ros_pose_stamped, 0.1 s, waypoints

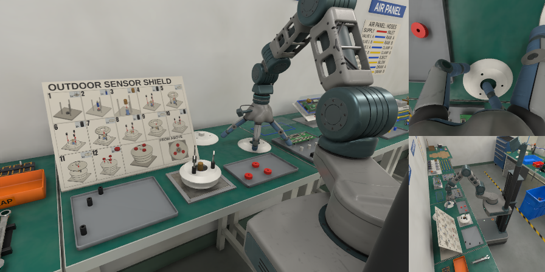R 573 -99 31, 0 0 -100, 84 -54 0, 46, tips 0 -33 158, 124 0 138, 0 32 158, -124 0 138. Base. Camera -136 396 411, 85 -34 -40, -35 -94 5
pose: {position: {x: 0.5731, y: -0.0989, z: 0.0314}, orientation: {x: -0.877, y: -0.481, z: 0.002, w: 0.000}}
gripper: {position: 0.0460}
thumb: {thumb_x: 0.0000, thumb_y: -0.0331, thumb_z: 0.1578}
index: {index_x: 0.1237, index_y: 0.0000, index_z: 0.1381}
middle: {middle_x: 0.0000, middle_y: 0.0319, middle_z: 0.1578}
ring: {ring_x: -0.1237, ring_y: 0.0000, ring_z: 0.1381}
base: {forward: 0.0000, left: 0.0000, turn_left: 0.000}

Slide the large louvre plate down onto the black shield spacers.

pose: {position: {x: 0.5732, y: -0.0989, z: 0.0183}, orientation: {x: -0.877, y: -0.481, z: 0.002, w: 0.000}}
gripper: {position: 0.0519}
thumb: {thumb_x: 0.0000, thumb_y: -0.0358, thumb_z: 0.1577}
index: {index_x: 0.1228, index_y: 0.0000, index_z: 0.1392}
middle: {middle_x: 0.0000, middle_y: 0.0354, middle_z: 0.1577}
ring: {ring_x: -0.1228, ring_y: 0.0000, ring_z: 0.1392}
base: {forward: 0.0001, left: 0.0000, turn_left: -0.001}
